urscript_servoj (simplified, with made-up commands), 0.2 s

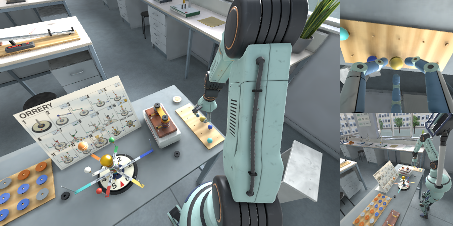R joints 36 27 117 7 30 -17, 338 -257 903, 0 -1 -100, 91 -42 0, 44, tips 0 -30 147, 26 15 147, -26 15 147. Torso joints 294. Base. Camera 35 168 1540, 52 -34 -78, -55 -84 0
servoj([0.6250, 0.4792, 2.0495, 0.1215, 0.5223, -0.2932])
rq_move(176)
set_thumb([0.000, -0.030, 0.147])
set_index([0.026, 0.015, 0.147])
set_middle([-0.026, 0.015, 0.147])
set_torso([0.294])
set_base([0.000, 0.000, 0.0000])

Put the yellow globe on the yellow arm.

servoj([0.6230, 0.5073, 2.0513, 0.1292, 0.4907, -0.2991])
rq_move(177)
set_middle([-0.025, 0.015, 0.146])
